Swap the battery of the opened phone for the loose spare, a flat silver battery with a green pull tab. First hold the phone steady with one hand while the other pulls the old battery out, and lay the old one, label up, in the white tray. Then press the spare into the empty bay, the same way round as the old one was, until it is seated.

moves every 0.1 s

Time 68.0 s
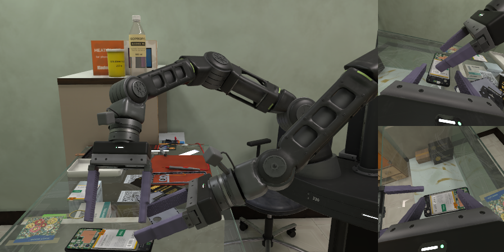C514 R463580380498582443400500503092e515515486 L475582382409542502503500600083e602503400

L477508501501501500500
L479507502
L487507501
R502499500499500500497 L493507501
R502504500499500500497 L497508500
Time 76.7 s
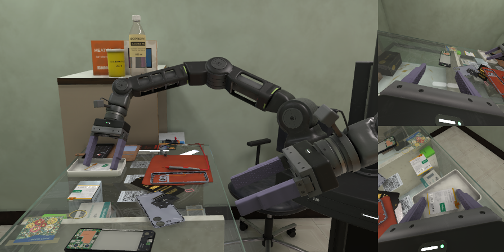C514 R427589472481581445405500533089e522520526 L519561372409542503504500600085e642481396

hold
hold
hold
R501490499500499500488
R502482495500498500500
R502484481499495501500
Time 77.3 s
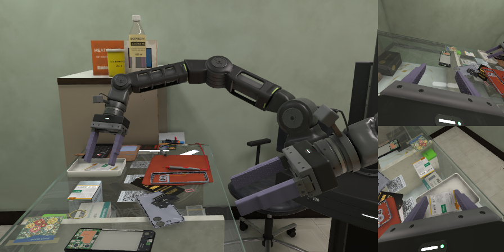C514 R427584470482581445405500530077e522519525 L519561372409542503504500600085e642481396

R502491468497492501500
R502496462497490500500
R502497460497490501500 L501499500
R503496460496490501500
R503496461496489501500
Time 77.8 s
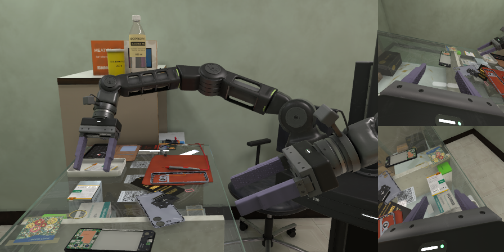C514 R428582449493577437401500512077e515525516 L519561372409542503504500600085e642481396

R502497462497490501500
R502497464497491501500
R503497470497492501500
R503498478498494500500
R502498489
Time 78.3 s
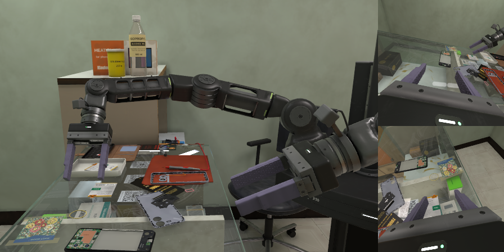C514 R429582433502574433400500497077e509533501 L519561372409542503504500600085e643481396

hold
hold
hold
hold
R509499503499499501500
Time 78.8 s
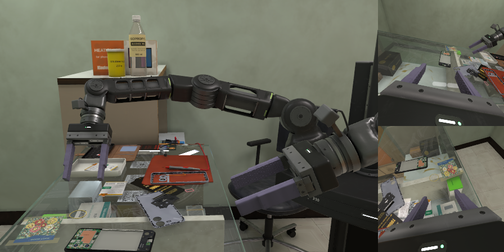C514 R429582433502574433400500496077e509533500 L519561372409542503504500600085e643481396

R519499506
R528498509
R532499510500499500500e516481533
R528500509e514487526
R521501506500499500500
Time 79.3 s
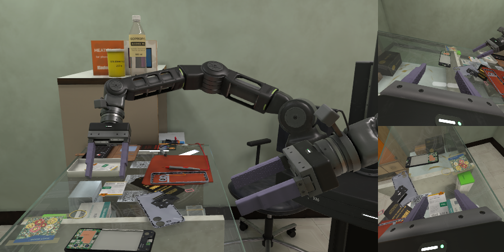C514 R443582438503574433400499495077e517523518 L519561372409542503504500600085e642481396

R513500503
hold
hold
hold
hold
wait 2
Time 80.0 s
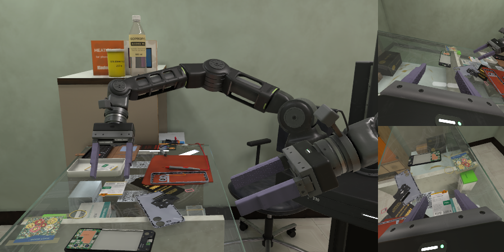C514 R445582438503574433400499494077e519521520 L519561372409542503504500600085e642481396

R500498501
hold
R501499500
hold
hold
R505506500
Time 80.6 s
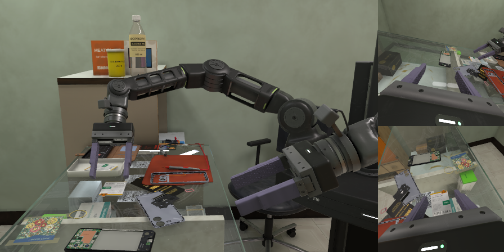C514 R444583438503574433400499494077e518522520 L519561372409542503504500600085e642481396

R507512500500499499500
R506512501
R504509500501500500500
R503507500
R502506500
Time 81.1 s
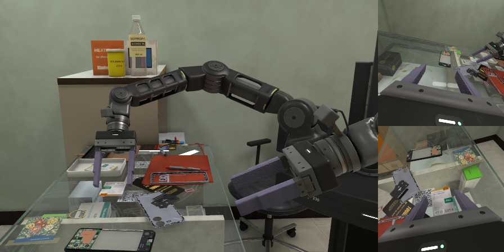C514 R446589438504574433400500494077e518523521 L519561372409542503504500600085e642481396

hold
hold
hold
R502499500500500500496
hold
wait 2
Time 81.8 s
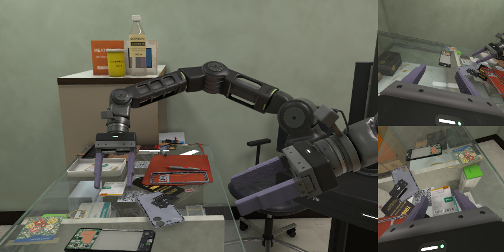C514 R446590438504574433400500494073e518523521 L519561372409542503504500600085e642481396

R501498500500500500496
hold
R501499500500500500496
hold
R502499500500500500496
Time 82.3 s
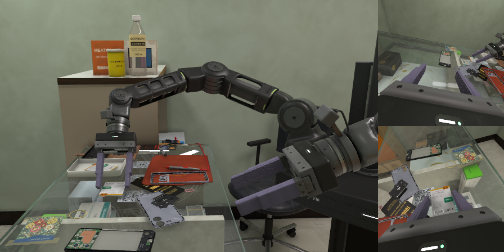C514 R446590438504574433400501494065e518524521 L519561372409542503504500600085e642481396

hold
R501498501500500501496
hold
R502499500500500500496
hold
hold
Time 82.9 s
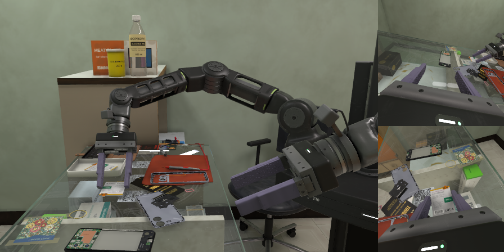C514 R446590438504574433400500494060e518523521 L519561372409542503504500600085e642481396

hold
R501493500
R501483500
R502473496500503500500
R504467488500509500500
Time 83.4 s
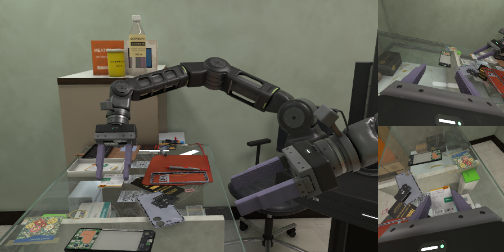C514 R447582437502575433400500498060e520520521 L519561372409542503504500600085e642481396

R505472478500517500500
R507485467500525500500
R509496461500530501500
R510500461500532501500
R509499467500529500500
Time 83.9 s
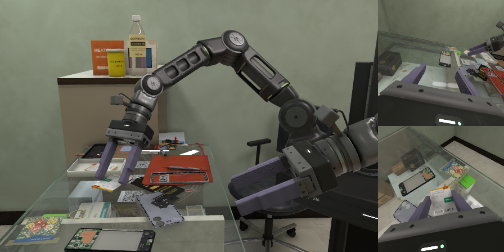C514 R451577418469575441412500547060e531499512 L519561372409542503504500600085e642481396

R507497474500523500500
R506497478500520501500e511483469
R506498479500519501500e509488471
R507498479500519500500
R507497478499519500500
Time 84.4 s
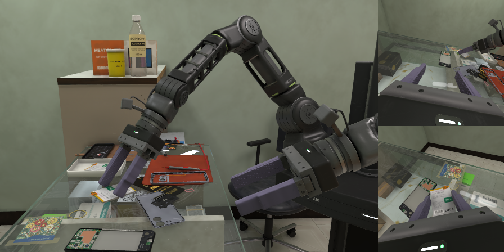C514 R454577406449575457435500576060e538489495 L519561372409542503504500600085e642481396

R507498478500519500500
R508499474500523500500
R509498468500529500500
R511497465500531501500
R513498465500531501500
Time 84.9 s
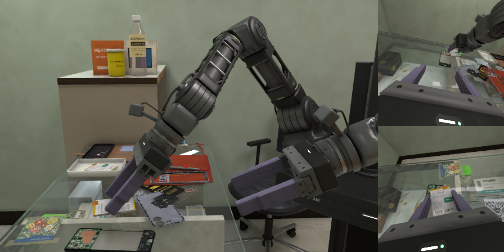C514 R458576389435575487480500598060e538492472 L519561372409542503504500600085e642481396

R513504472499526501500
R510513481500518501500
R505518490500509500500
R503520497499503500500
R501515500
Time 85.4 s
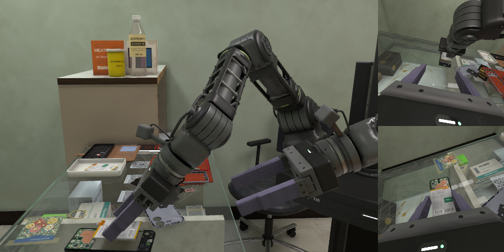C514 R462585382433574502504500600060e537502454 L519561372409542503504500600085e643481396

hold
R501500501
hold
hold
hold
R500501500
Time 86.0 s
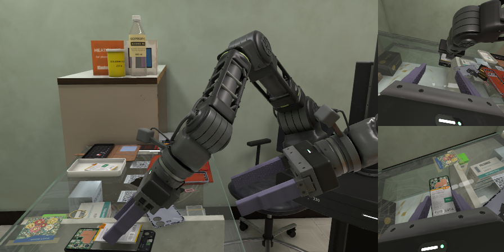C514 R462586382433574502503500600060e537502453 L519561372409542503504500600085e643481396

R500504500500501500500
R500505501
R501504501
R501503501
R501502501
